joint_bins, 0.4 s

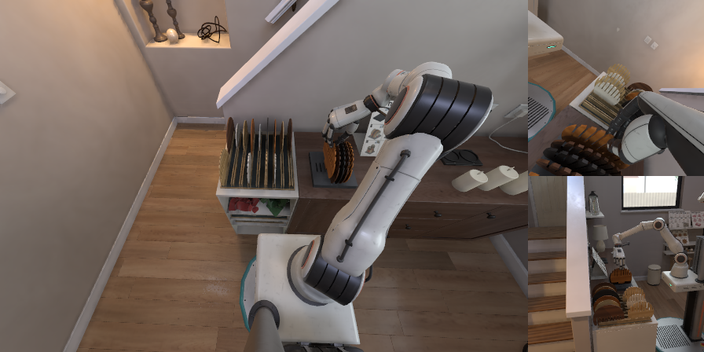R joints 27 31 86 3 98 -156, 583 -142 222, 2 -1 -100, 3 100 -1, 0, tips 21 54 176, 34 75 178, 9 76 178, -14 60 80, -31 60 73. Torso joints 578. Base. Camera 12 157 811, 54 2 -84, 3 -100 0

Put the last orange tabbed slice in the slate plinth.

128 131 132 133 120 127 0 128 128 128 128 128 128 128 128 128 128 128 128 128 128 128 128 128 128 128
